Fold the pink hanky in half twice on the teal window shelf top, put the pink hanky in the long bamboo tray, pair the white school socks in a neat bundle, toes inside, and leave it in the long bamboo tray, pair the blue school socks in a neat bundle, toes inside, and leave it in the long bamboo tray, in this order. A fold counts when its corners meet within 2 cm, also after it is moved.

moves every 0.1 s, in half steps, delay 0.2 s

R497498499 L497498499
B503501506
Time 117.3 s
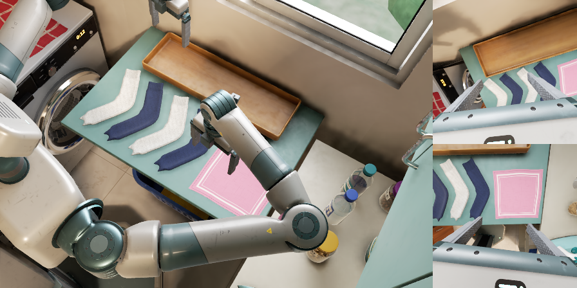C563 R510785384500600500574500433128e555728313 L474777495500600500574500433128e390721483

B509503521
B516506539
B520508549
B521509549
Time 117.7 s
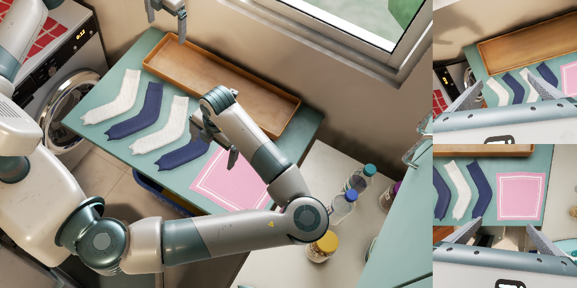C563 R509784390500600501577501436128e556728318 L469776499500600501577501436128e387721485

B517507539
B509504521
hold
hold
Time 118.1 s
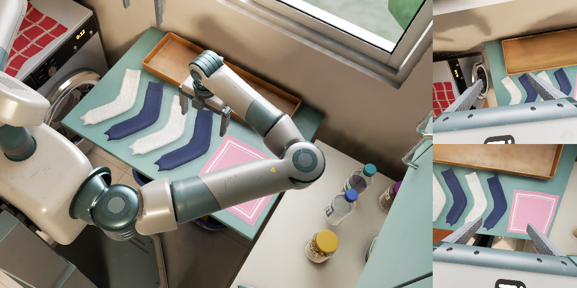C563 R502785415500600499585500447128e559728349 L448778519500600499585500447128e369721491

hold
hold
R499502507
hold
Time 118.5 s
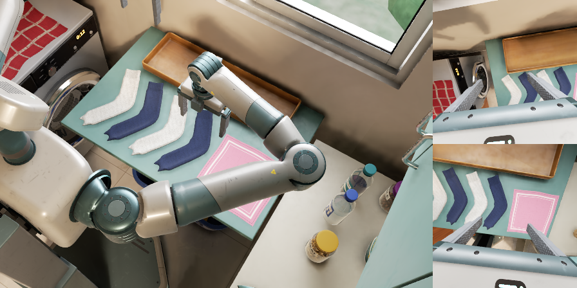C563 R503784413500600500585500447128e559728351 L448777516500600500585500447128e367721491

hold
hold
hold
hold
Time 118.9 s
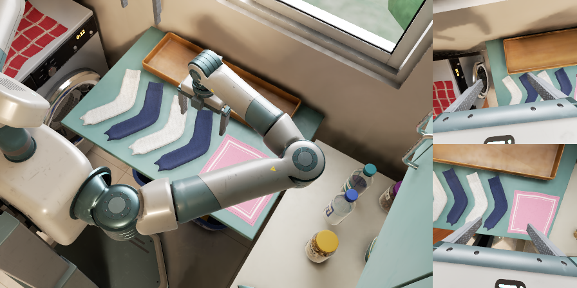C563 R502785414500600500585500447128e559728351 L448777517500600500585500447128e367721491

hold
R506502499500506500497 L508504490500494500497
R515508495501512502487 L519510474497488499487
R532516492499522503500 L541520451497478499500
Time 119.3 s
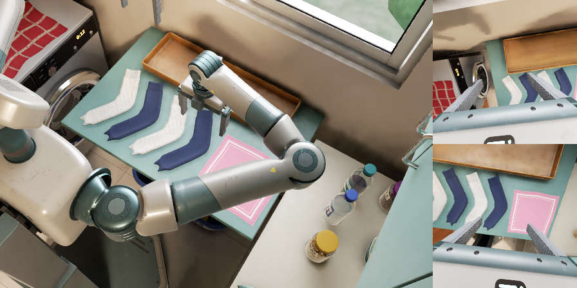C563 R503785414500600500584500446125e559728351 L448777517500600500585500447125e368721491

R548524489498532505489 L561528431496468500489
R561530490498540505500 L578536415495460498500
R568534489499546507490 L587542406493454499490e573522487
R572536489499548507500 L589546401493452499500
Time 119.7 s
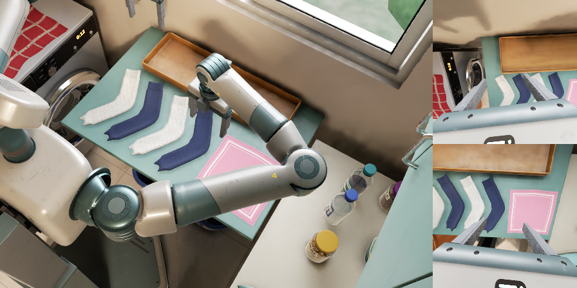C563 R508787413498600499577501437104e560730347 L455781510500600498591499458104e371723491

R572536489499550507489 L591546400493450499489
R571536488498550505500 L590546398492450497500
R571536488498550505489 L590546398492450497489
R569536488498550505500 L591546400492452497500
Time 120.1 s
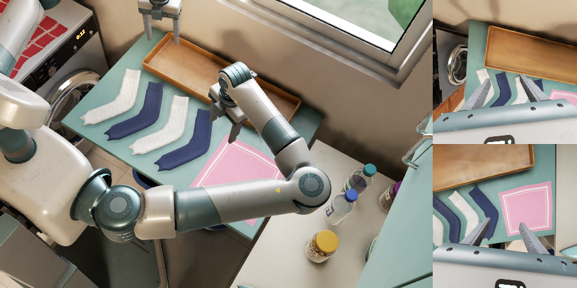C563 R521794411493600499555503417083e562735335 L471789493502600495599498486083e385727488

R572536489498550505489e503512457 L591546400492452497489e584530467
R572536489498550505500 L591546400492450497500e586528466
R572538489498550505490 L591546400493450499490e585526460
R572538489498550505500 L591546400493450499500
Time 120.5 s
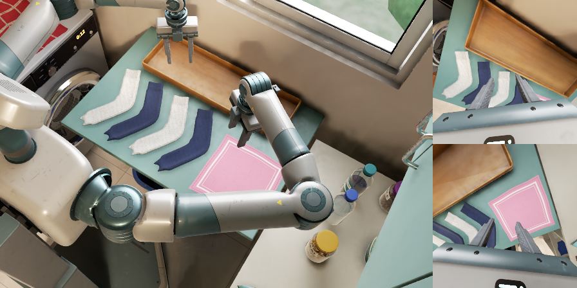C563 R531799410490599500534504406061e562737329 L484796479504600492599497510061e394731485

R570536490498550505489 L591546400492450497489
R572536489499550507500 L590546398492450497500
R570536490499550507493 L589546401492450497493
R569538488498550505500 L587548401492452497500
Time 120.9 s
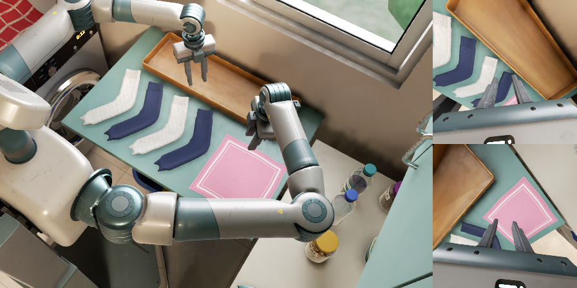C563 R543806408486599502507503400040e563739323 L499803463507599489593497537040e408736479

R566542490498546505500 L583550408495454498500e575534438
R561548490500544504500 L579556412495458498500e574532436
R558556492500540504500 L573558419495460498500
R553560491499538503500 L568564423495462498500
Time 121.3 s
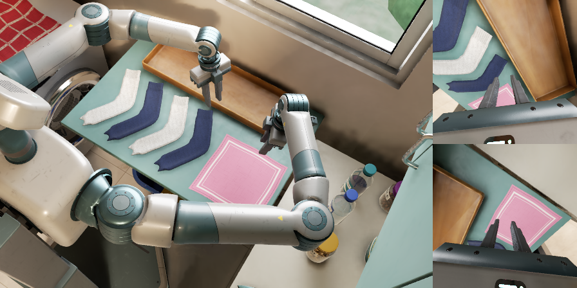C563 R554812407483598505480501402033e562741319 L513811448511599488580499560033e420742470

R551562492499536503500 L565564425494464496500
R550560493499536503500 L563562430497466497500
R545556493499534503500e498518505 L558558434497468497500
R537546494499526503500e498512505 L546546446497474497500
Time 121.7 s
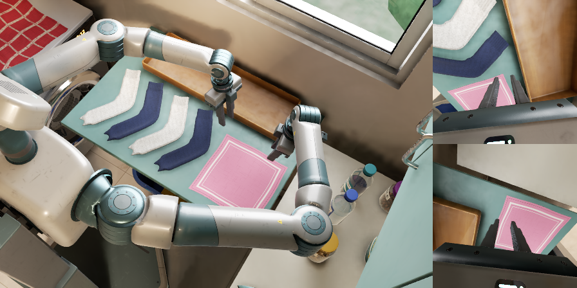C563 R563822406482598508460500408033e562745317 L525822436514598487566501575033e430747460

R526534495499520503500 L532534459497480497500
L518520477499488498500
R504506500
hold
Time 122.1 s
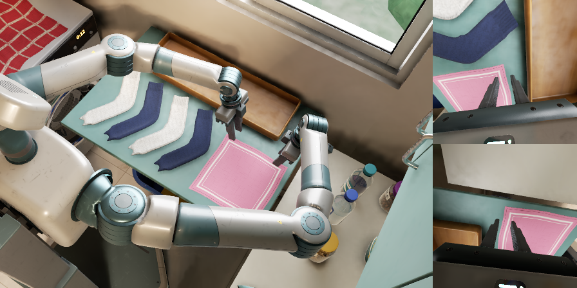C563 R569830405481598510447498415033e562747317 L533830427516598487555502584033e438753450

hold
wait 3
R495494498 L495494498
L493494499
hold
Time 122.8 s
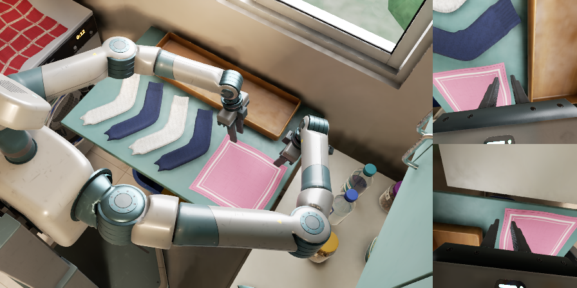C563 R569830405481598510446498416033e562747317 L533830427517598488554501584033e438754449

hold
hold
hold
R497510499 L497510497
R495522498 L495522498
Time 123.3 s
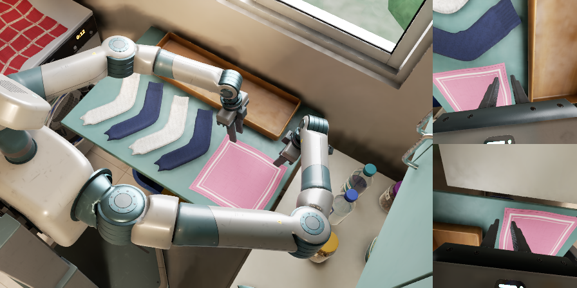C563 R569830405481598510446498416033e562747316 L533830427517598488554501584033e438753450

R495532498 L495532498
R495536498 L496536500
R497536499 L497536497
R497534499 L497536497
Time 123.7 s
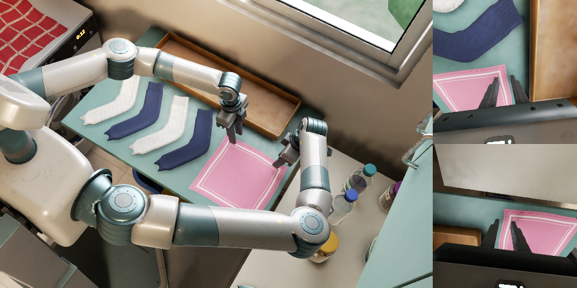C563 R569834405481598510446498416033e562749317 L533834427517598488554501584033e438756449

R497524499 L497524497
L496514500
hold
hold
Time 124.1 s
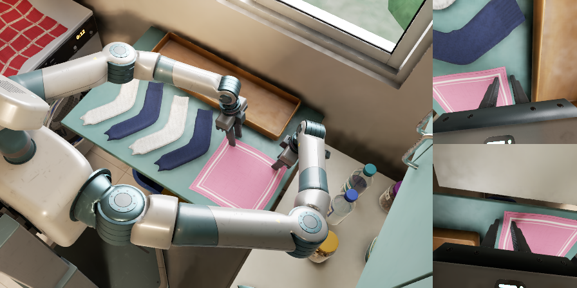C563 R569837405482598510446498416033e561750317 L533837427517598488554501584033e438758448

R497510499500500500492 L496508500500500500492
R497504499500500500485 L496504500500500500485
L497502499
R498504501502500499491 L499502503500500500491
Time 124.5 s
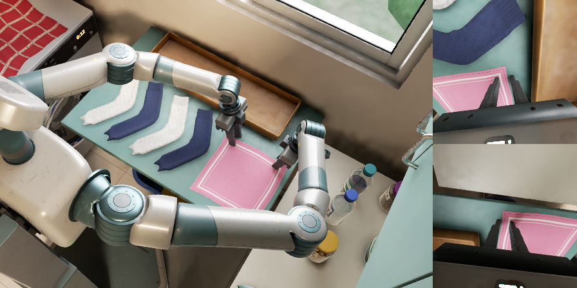C563 R569837404481598509446498416019e561750318 L532837426517598487554502584019e438758448

R497504499502500499491 L499502503500500500491
R497504499500500500495 L496502502500500500495
hold
hold
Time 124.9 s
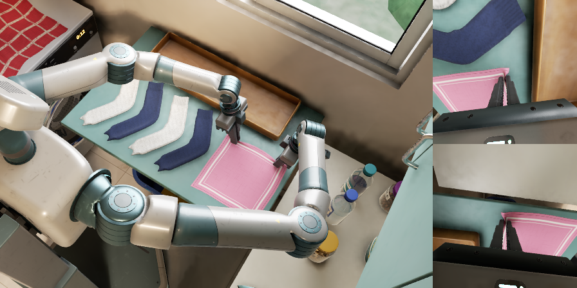C563 R569837404481598510446498416009e561750318 L533837426517598487554502584008e438758448

hold
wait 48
R496494495 L495492498
R492482493 L492480493
R488458483 L488458483e500472511
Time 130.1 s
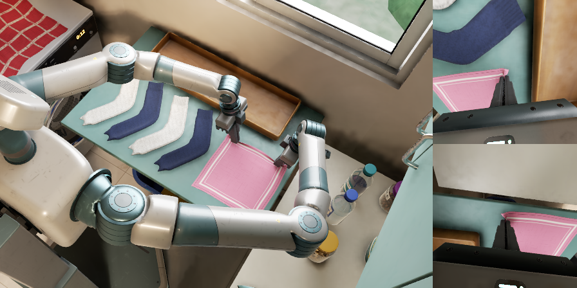C563 R569837404481598510446498416002e561750318 L533837426517598487554502584002e438758448

R481436473 L481436473
R474420461 L475420463
R469418455 L469418455
R472434458 L470434457
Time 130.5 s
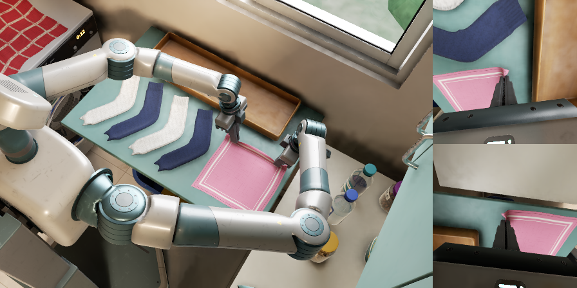C563 R567831402481598509446498416002e562747312 L531831424517598487554502584002e436753452

R475454465 L475454459e498490505
R481468471 L480468461500502500500e500558485
R481476473 L481476471e495610469
R482476475 L482478480500498500500e495612465
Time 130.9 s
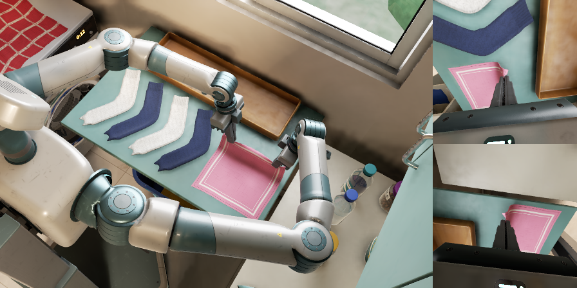C563 R563821396482598510446498416002e561743305 L527821417517598487554502584002e435751454

R479476468 L477476478e496596462
R468472453 L468474458500498500500e501604443
R458474436 L458476436e503620420
R450482424 L452484423e503628400
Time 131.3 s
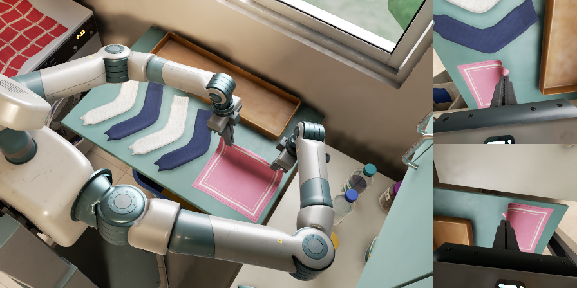C563 R561818392481598510446498416002e560742302 L525818414517598487554502584002e434764450

R447496416 L451494426e501612401
R447514416 L462502445e501576425
R453524425 L477504469
R466522449 L488502488
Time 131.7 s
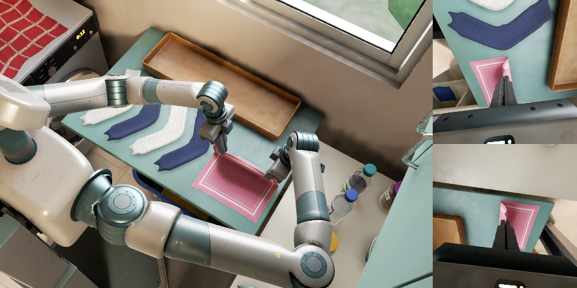C563 R555815381482598510446498416002e558739291 L519815403517598486554502584002e434783438

L494500496501500502500
hold
hold
hold
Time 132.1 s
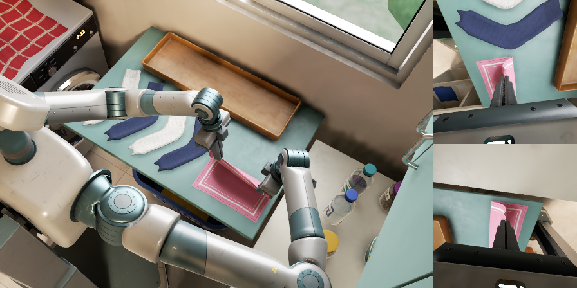C563 R549819372481598510446498416002e555738282 L516816399517598487554502584002e433789432

hold
hold
hold
hold
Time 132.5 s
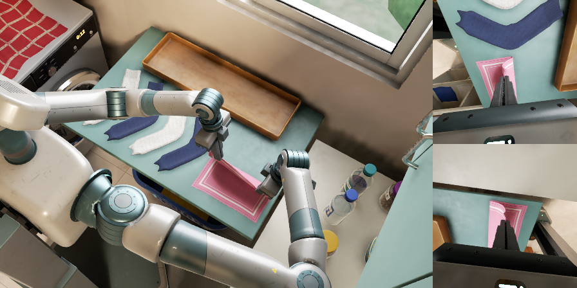C563 R549819372481598510446498416002e555738282 L516816399516598487554502584002e433789432

R497500497499500498540 L496500495499502498540
R495502494499500498540 L491504489501508497540e496496511
R491504489500500500540 L486510478502516495538e492494521
R489508485500500500511 L480514470502524495500e490488531
R486512480 L474520461501528493500e486492533
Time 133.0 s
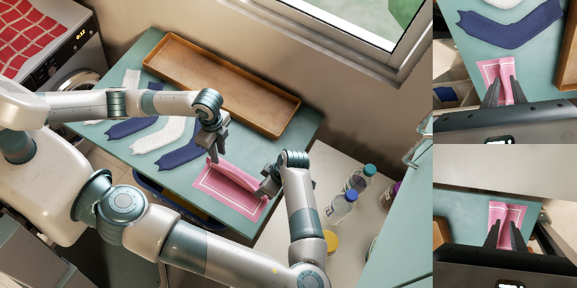C563 R549819371481598509446498416041e555738282 L516816399517598487555502584042e433789433

R486516478 L472526458501530493500e484502523
R484522474 L471532456501526493500e484514509
R481528473 L471540456502522495500e484524498
R480536470 L471546456
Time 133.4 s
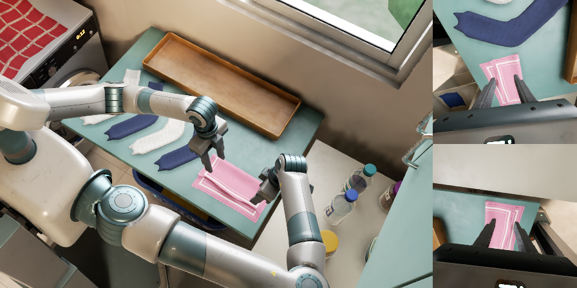C563 R547821369481598509446498416052e554738279 L513819393518597486566499575052e431788437

R479542468 L473550460499510498500
R480544470 L474550461
R482540471 L476546467
R485532476 L481538471500502500500
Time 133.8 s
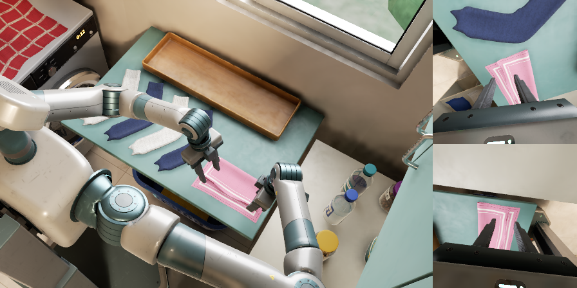C563 R545827364481598509446498416052e552738276 L509826387519597485573496569052e428792437

R487522482 L486526480
R491512491 L492514486
hold
hold
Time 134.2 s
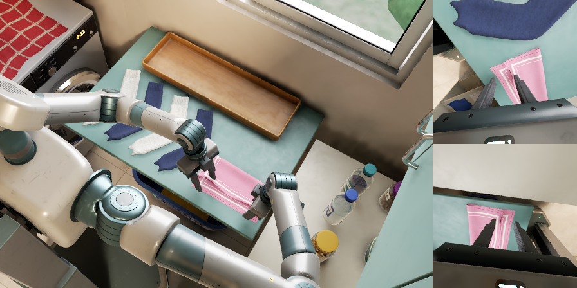C563 R542833360481598509446498416052e551738274 L506833382519597484574497568052e425798434

hold
R497498499
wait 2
R496488502501494497500 L494488505500502500500
R495478504501488497500 L487474510502506499500
R491460509500480496500 L479452522502510499500
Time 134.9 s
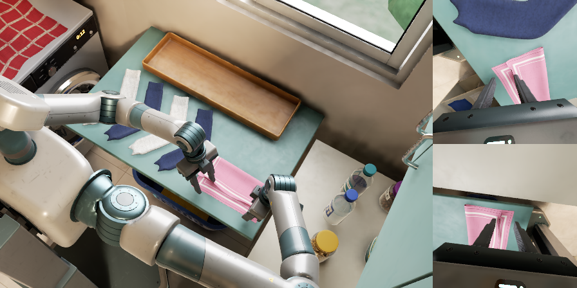C563 R542834360481598509446498416052e551738274 L506834381519597484574497568052e425798434

R486448513500472496500 L470436535504516498500e497468541
R480448518501466493500 L458434554505524498500e489462558
R474456520501462493497 L449442571506532499500e477460570
R469470523501460493500 L440456586508540503500e466446590
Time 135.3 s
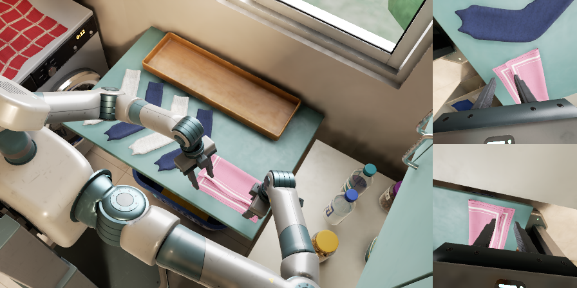C563 R541828361482598508456499410052e552738275 L503827385518597485578495563052e425794440

R467480524499460494500 L433466596511546504500e458432602
R463488525500460496500 L431472601511548504500e452416612
R463492525500460496496 L430474602511550504500e445412608
R463492525499460494500 L430474602511548504500e441404603
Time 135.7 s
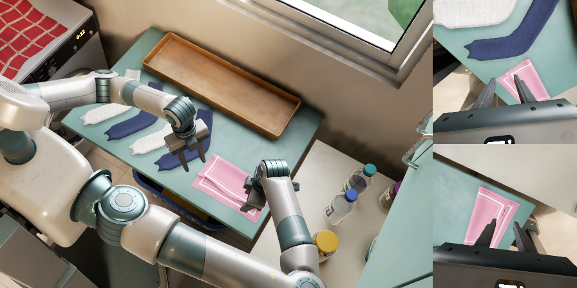C563 R537823365485599505476501403049e554739280 L494820398515598486589493545052e418785455

R461492526501460493500 L430474602511548504500e437406594
R461492526501460493500 L430476602511548504500e435420580
R461492526502460495497 L428476603511550504500
R463492525500460496500 L430476602511550504500
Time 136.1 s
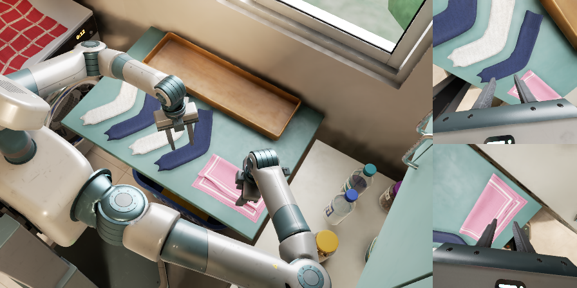C563 R531823369487599502498501400045e557741287 L483816415510599489598493519052e408770471

R462492524499460494500 L429476605511550506500
R461492524499460494500e516506559 L430476602511548506500e431442551
R461492526499460494496 L430476604511548506500e425426553
R461492526499460494500 L430476604511548504500e423430548
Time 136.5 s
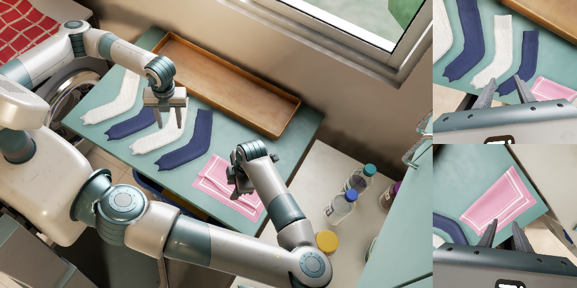C563 R526822373490600499520501402042e559743295 L473813431505600492599494491052e397763480

R461494526499460494500 L429476605511550504497e420444541
R460500527501458493500 L426480604508550503500e414460534
R457506530502458495500 L425484606508550503494
R449514534501454493500 L424490609505550502500
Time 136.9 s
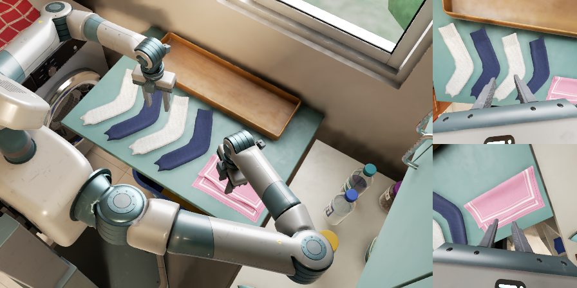C563 R521821377494600498538500408038e560743302 L463810446502600497595497468049e387754486

R447520539499454494500 L423492611504550500494
R444526541499452494500 L422496614502550499500
R444528541499452494500 L422498614500550500495
R444528541501454493500 L424498609500548500500
